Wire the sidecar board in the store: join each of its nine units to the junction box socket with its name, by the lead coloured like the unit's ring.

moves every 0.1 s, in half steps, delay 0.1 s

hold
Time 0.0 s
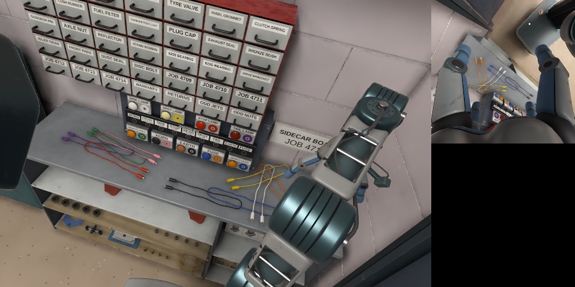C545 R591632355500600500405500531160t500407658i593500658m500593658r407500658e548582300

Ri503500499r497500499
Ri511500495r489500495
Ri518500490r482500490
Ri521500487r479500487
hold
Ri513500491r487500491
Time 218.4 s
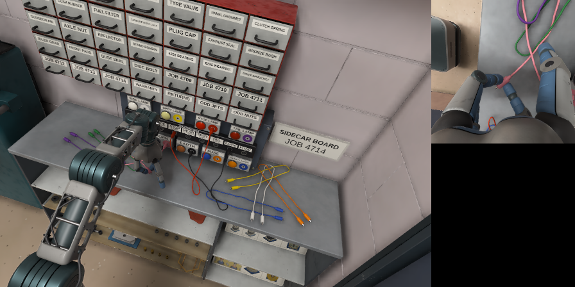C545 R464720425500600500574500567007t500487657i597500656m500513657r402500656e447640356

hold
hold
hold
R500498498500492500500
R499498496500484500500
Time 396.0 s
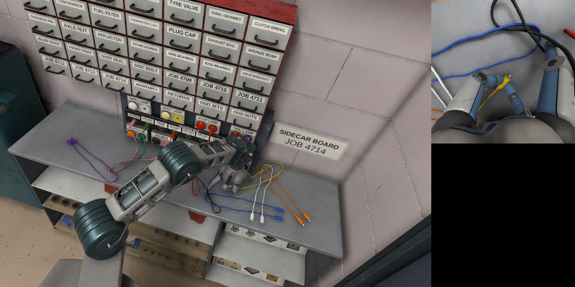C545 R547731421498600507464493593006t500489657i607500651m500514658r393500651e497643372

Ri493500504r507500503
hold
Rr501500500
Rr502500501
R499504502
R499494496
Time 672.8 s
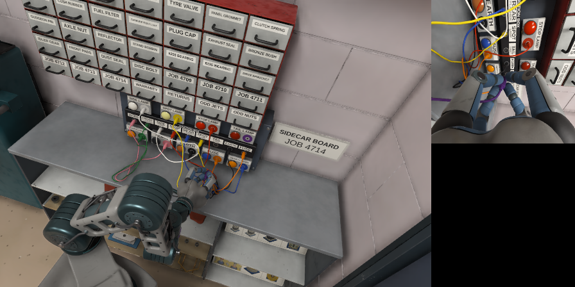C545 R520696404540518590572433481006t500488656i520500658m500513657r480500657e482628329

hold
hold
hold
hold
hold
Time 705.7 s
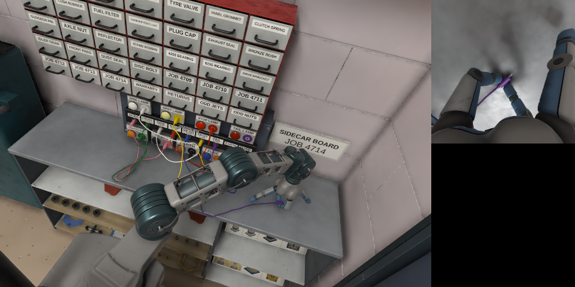C545 R602732407500600500506500400013t500483656i623500639m500515656r377500639e538649377

Rt500495502m500505502
Rt500497502m500503502
Rt500502501m500498501
Rt500503501
Rt500504501m500497501
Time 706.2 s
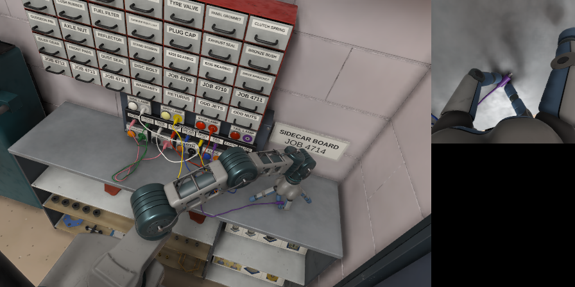C545 R602731407500600500506500400014t500483657i624500638m500517657r376500638e538649377

Rt500505500m500496500
Rt500499500m500496500
Rt500503498i499500501m500495497
Rt500507496i497500503m500489494r503500503
Rt500513493i494500505m500484490r507500506
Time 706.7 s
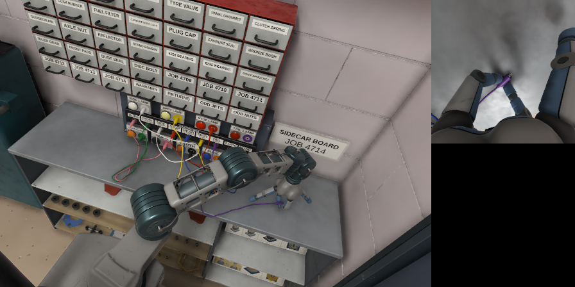C545 R602731407500600500506500400009t500486657i623500639m500513657r376500638e538649377

Ri493500505r507500506
Ri493500505r507500506
Rt500510495i493500505r507500505
Ri494500505r507500505
Ri494500504r507500505
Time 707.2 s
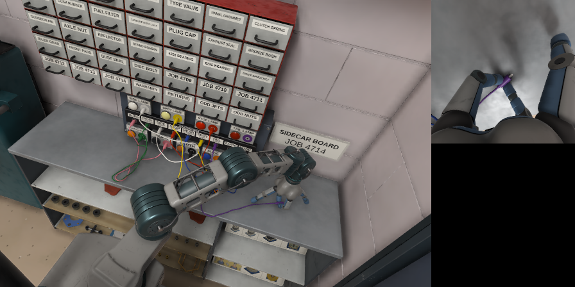C545 R602731407500600500506500400007t500487656i614500645m500513656r386500646e538649377

R500500498i493500504r507500505
R500488498i493500504r507500505
R498476492500496500500i494500504r504500503
R494468485500490500500r501500500
R490466467500482500500i496500503r497500498
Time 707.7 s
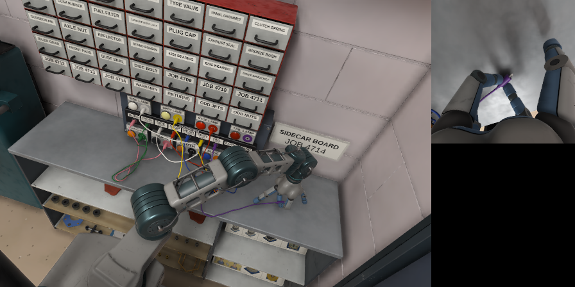C545 R602728406500600500508500400007t500487656i605500651m500513656r394500653e538647377

R486464450500474500500i494500503
R481468433500466500500i493500503r497500498
R479480423498460500500
R479498425498460500500
R482514434498466500500
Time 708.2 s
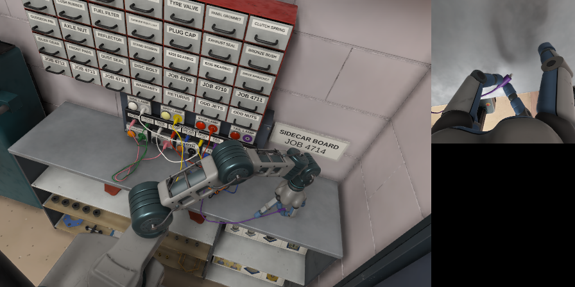C545 R597721388501600500540500408007t500487656i597500655m500513656r391500650e531634368

R487522448499474502500
R490524461500482502500
R492524475500488500500
R494526483
R496526491e500516502
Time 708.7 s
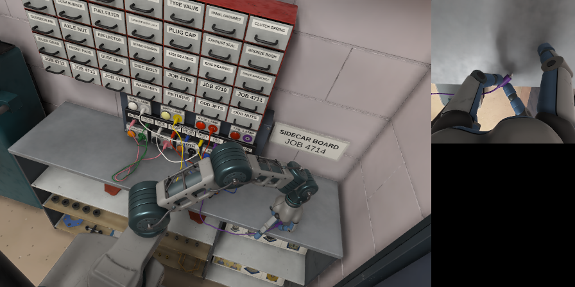C545 R594727379500600500554500416007t500487656i597500655m500513656r391500650e530632364

R498522492e504514501
R499512496e500506500
hold
hold
R500500500
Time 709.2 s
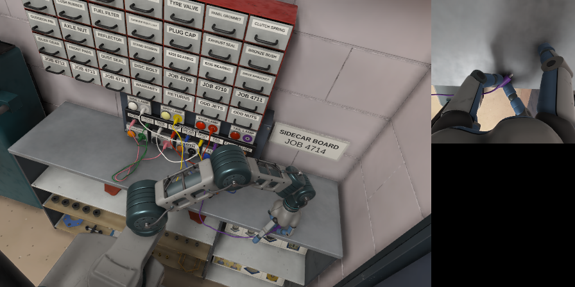C545 R594731377500600500554500416007t500487656i597500655m500513656r391500650e530634364

hold
R500500500501500498500t500509496m500487493
R498500499510500483500t500507497m500490495
R495500497519500469500t500505497m500492496
R491498496524498463500t500504498m500493497
R493500496524498463500i502500500m500494497r499500499
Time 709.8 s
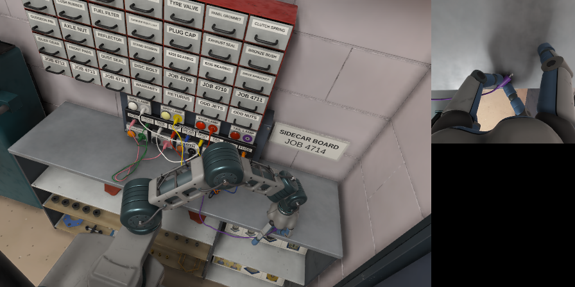C545 R594731377515598509554500416008t500487657i597500655m500513657r391500650e524631362

R493502496524500463500t500503499i504500499m500495498r498500498
R493502498525500461500i506500498m500496498r497500498
R495502497525500461500i506500497r500500499
R497504497524500463500t500502499i506500497r502500501
R497506497524500463500i505500497m500497498r501500500
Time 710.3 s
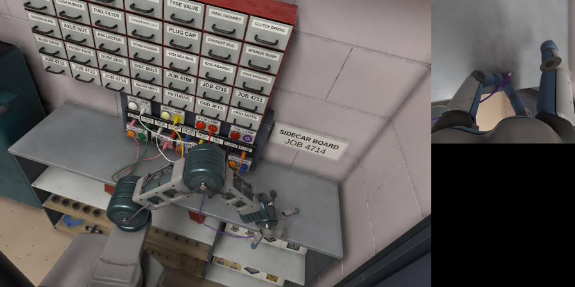C545 R593731377547583531555500416008t500487657i603500653m500514657r389500649e513626354

R495508497524500463500i504500497r501500501
R495510497524500463500i504500497m500497499
R498512499524500463500r499500500
R498514499525500461500
R498516499525500461500i502500499r497500498
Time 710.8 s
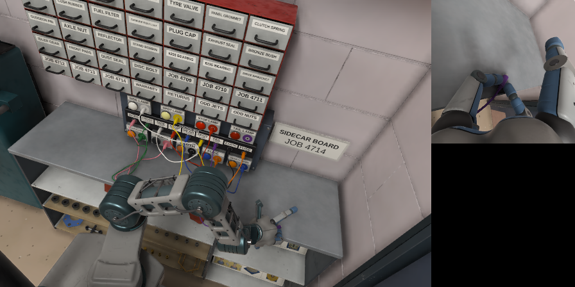C545 R593732376571554546554500416008t500487657i609500649m500514657r390500650e514634343

R500518498524500463500r495500496
R500518498520498466500r494500496
R500514498513498478500
hold
hold
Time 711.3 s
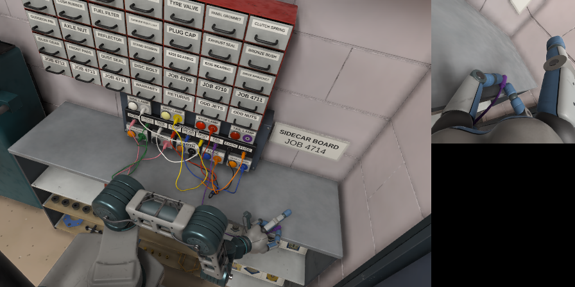C545 R592733376582524553554500416010t500485657i611500649m500514657r384500645e518659332

hold
Rt500510495i501500499m500486492r499500499
Rt500521487i499500500m500471480
Rt500530479i496500503m500459465r502500501
Rt500530478i493500504m500459464r504500503
Rt500529479i493500504r506500504
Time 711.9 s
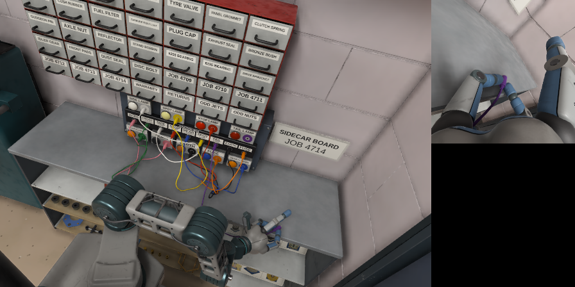C545 R593733376582524553554500416006t500487656i608500650m500513656r385500646e518660331

Ri493500504r507500505
Rt500527483i494500503r506500504
Ri494500502
Ri483500507m500459465
Ri480500508
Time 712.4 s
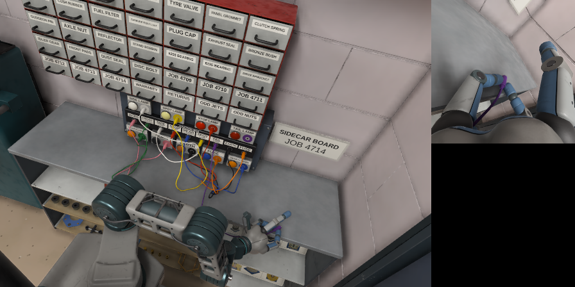C545 R593733376582524553554500416006t500487656i599500655m500513656r392500651e518660331

Ri480500507
Ri479500505
Ri479500504
Rt500528482i479500503
Ri479500501
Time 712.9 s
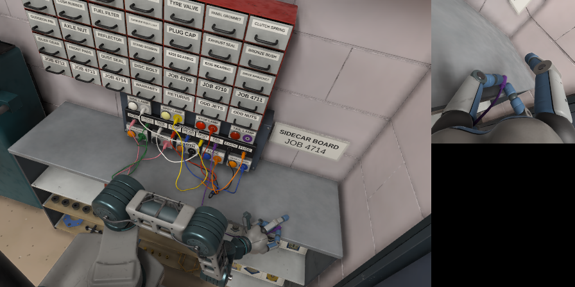C545 R593733376582524553554500416006t500487656i569500664m500513656r392500651e518660331

Ri479500500
hold
hold
R500496498
R499482494
